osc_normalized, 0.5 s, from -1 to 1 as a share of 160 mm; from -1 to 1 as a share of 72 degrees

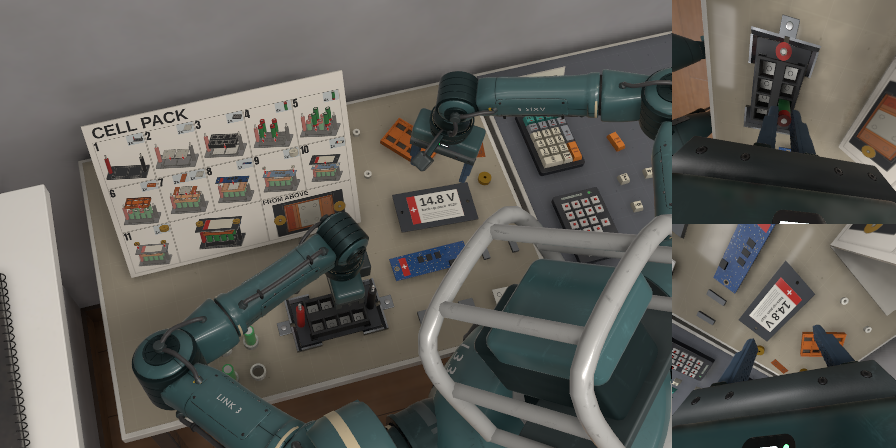R 497 -185 917, 0 0 -100, 76 65 0, 78. L 386 65 866, 0 -1 -100, 98 -20 0, 17. Base. Camera -48 318 2144, 38 -21 -90, -46 -89 2

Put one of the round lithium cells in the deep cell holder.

[0.000, 0.000, 0.000, 0.000, 0.000, 0.000, -0.42, 0.000, 0.001, -0.006, 0.000, 0.000, 0.000, 0.41, 0.000, 0.000, 0.000]
